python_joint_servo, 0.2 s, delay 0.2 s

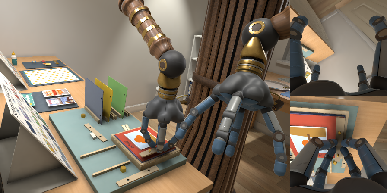R joints -9 67 -118 71 73 -57 44, 521 206 88, 2 0 -100, 67 75 2, 16, tips 0 -18 179, 19 4 179, 3 18 179, -19 -4 179. L joints 75 86 -136 123 20 -60 12, 555 456 243, 47 22 -85, -36 93 4, 195, tips 0 110 179, 110 0 179, 0 -110 179, -110 0 179. Torso joints 619. Base. Camera 979 675 531, -58 -72 -38, -80 59 10
right.servo_j([-0.161, 1.174, -2.067, 1.240, 1.268, -0.994, 0.761])
right.gripper.move(0.016)
right.move_thumb(0.000, -0.018, 0.179)
right.move_index(0.019, 0.004, 0.179)
right.move_middle(0.003, 0.018, 0.179)
right.move_ring(-0.019, -0.004, 0.179)
left.servo_j([1.302, 1.500, -2.369, 2.154, 0.342, -1.040, 0.205])
left.gripper.move(0.195)
left.move_thumb(0.000, 0.110, 0.179)
left.move_index(0.110, 0.000, 0.179)
left.move_middle(0.000, -0.110, 0.179)
left.move_ring(-0.110, 0.000, 0.179)
torso.move(0.619)
base.move(0.000, 0.000, 0.000)

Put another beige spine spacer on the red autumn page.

right.servo_j([-0.172, 1.151, -2.064, 1.204, 1.263, -0.983, 0.744])
right.gripper.move(0.000)
right.move_thumb(0.000, 0.006, 0.163)
right.move_index(-0.015, 0.002, 0.156)
right.move_middle(0.000, -0.016, 0.154)
right.move_ring(0.014, -0.001, 0.156)
left.move_ring(-0.109, 0.000, 0.179)
